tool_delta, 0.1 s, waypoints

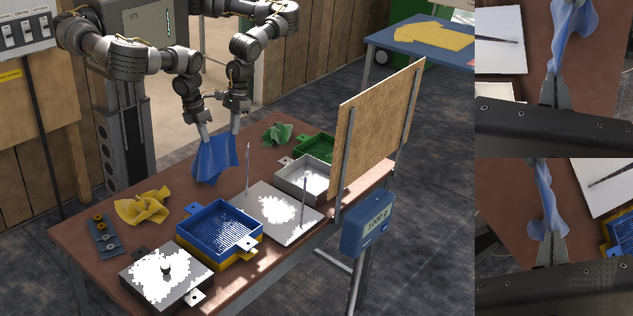R -101 862 1424, 24 97 -1, 51 -14 -85, 2. L -5 865 1482, -9 97 -21, -51 13 85, 2. Base. Camera 1049, 0 55 83, 100 -1 0

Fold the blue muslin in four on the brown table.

R494512491498504472498 L512515491512496475498 B500500500
